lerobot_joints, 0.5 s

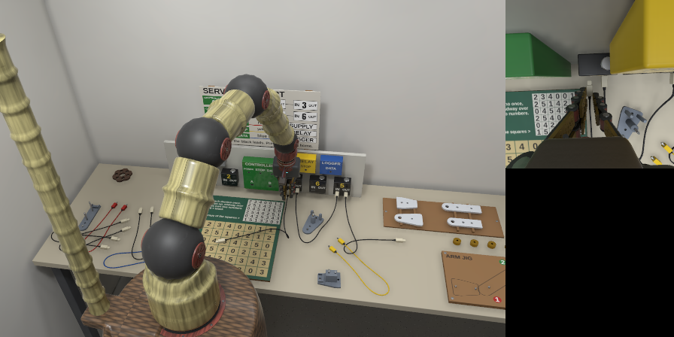R joints 7 49 33 63 6 25 -18, 745 -81 66, 17 2 -98, 9 -100 0, 12. Torso joints 355. Base. Camera -543 -373 1264, 74 24 -63, 27 -96 -5
{"j1.pos": 7.4, "j2.pos": 49.1, "j3.pos": 33.3, "j4.pos": 63.0, "j5.pos": 5.7, "j6.pos": 24.5, "j7.pos": -17.6, "grip.pos": 9, "t1.pos": 355.0, "forward.pos": 0.0, "left.pos": 0.0, "turn_left.pos": 0.0}

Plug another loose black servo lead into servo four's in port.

{"j1.pos": 7.3, "j2.pos": 50.8, "j3.pos": 32.1, "j4.pos": 61.2, "j5.pos": 5.2, "j6.pos": 26.7, "j7.pos": -17.9, "grip.pos": 0, "t1.pos": 355.0, "forward.pos": 0.0, "left.pos": 0.0, "turn_left.pos": 0.0}
